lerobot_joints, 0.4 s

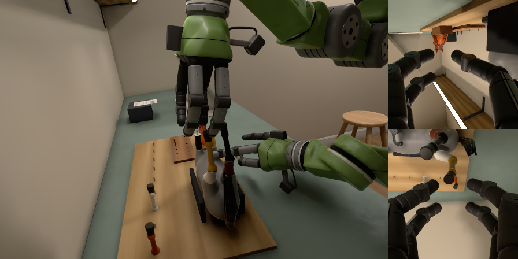R joints -14 30 63 32 118 148 48, 639 -61 232, 22 2 -97, 7 100 4, 36, tips 18 -26 146, 18 26 147, -18 26 146, -18 -26 146. L joints -29 7 -4 101 73 -56 -138, 492 -208 79, 35 -91 -22, 94 34 8, 21, tips 18 4 145, 18 -33 147, -18 -33 146, -18 107 125. Torso joints 663. Base. Camera 733 260 359, -24 -89 -38, -94 31 -12
{"right_j1.pos": -14.5, "right_j2.pos": 30.3, "right_j3.pos": 62.9, "right_j4.pos": 32.1, "right_j5.pos": 118.0, "right_j6.pos": 147.8, "right_j7.pos": 47.6, "right_grip.pos": 28, "right_thumb_x.pos": 18.4, "right_thumb_y.pos": -25.9, "right_thumb_z.pos": 146.3, "right_index_x.pos": 18.4, "right_index_y.pos": 25.8, "right_index_z.pos": 146.6, "right_middle_x.pos": -18.4, "right_middle_y.pos": 25.7, "right_middle_z.pos": 146.2, "right_ring_x.pos": -18.4, "right_ring_y.pos": -25.5, "right_ring_z.pos": 146.2, "left_j1.pos": -28.7, "left_j2.pos": 6.9, "left_j3.pos": -4.1, "left_j4.pos": 100.8, "left_j5.pos": 73.3, "left_j6.pos": -56.0, "left_j7.pos": -137.8, "left_grip.pos": 17, "left_thumb_x.pos": 18.4, "left_thumb_y.pos": 4.3, "left_thumb_z.pos": 145.1, "left_index_x.pos": 18.4, "left_index_y.pos": -32.9, "left_index_z.pos": 146.8, "left_middle_x.pos": -18.4, "left_middle_y.pos": -32.8, "left_middle_z.pos": 146.5, "left_ring_x.pos": -18.4, "left_ring_y.pos": 107.2, "left_ring_z.pos": 124.6, "t1.pos": 663.5, "forward.pos": 0.0, "left.pos": 0.0, "turn_left.pos": 0.0}

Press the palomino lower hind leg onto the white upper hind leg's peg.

{"right_j1.pos": -14.0, "right_j2.pos": 30.7, "right_j3.pos": 63.2, "right_j4.pos": 31.6, "right_j5.pos": 117.8, "right_j6.pos": 148.2, "right_j7.pos": 46.9, "right_grip.pos": 28, "right_thumb_x.pos": 18.4, "right_thumb_y.pos": -25.7, "right_thumb_z.pos": 146.1, "right_index_x.pos": 18.4, "right_index_y.pos": 25.9, "right_index_z.pos": 146.6, "right_middle_x.pos": -18.4, "right_middle_y.pos": 25.8, "right_middle_z.pos": 146.1, "right_ring_x.pos": -18.4, "right_ring_y.pos": -24.9, "right_ring_z.pos": 146.2, "left_j1.pos": -28.3, "left_j2.pos": 7.1, "left_j3.pos": -4.7, "left_j4.pos": 99.4, "left_j5.pos": 75.0, "left_j6.pos": -56.1, "left_j7.pos": -135.7, "left_grip.pos": 17, "left_thumb_x.pos": 18.4, "left_thumb_y.pos": 4.8, "left_thumb_z.pos": 145.3, "left_index_x.pos": 18.4, "left_index_y.pos": -33.0, "left_index_z.pos": 146.7, "left_middle_x.pos": -18.4, "left_middle_y.pos": -33.1, "left_middle_z.pos": 146.7, "left_ring_x.pos": -18.4, "left_ring_y.pos": 106.1, "left_ring_z.pos": 125.7, "t1.pos": 662.9, "forward.pos": 0.1, "left.pos": -0.1, "turn_left.pos": 0.0}
